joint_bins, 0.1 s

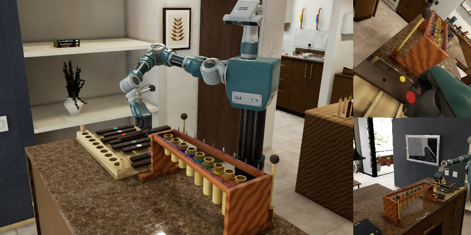R joints 51 105 -67 116 127 -52 -66, 351 -358 126, 0 0 -100, 48 88 0, 15, tips 15 26 124, 16 67 125, 6 45 63, -10 42 56, -22 42 51. Torso joints 875. Base. Camera 1519 431 663, -83 -45 -32, -48 88 1

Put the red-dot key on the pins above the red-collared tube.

132 124 143 128 126 115 144 1 128 128 128 128 128 128 128 128 128 128 128 128 128 128 128 128 128 128 128
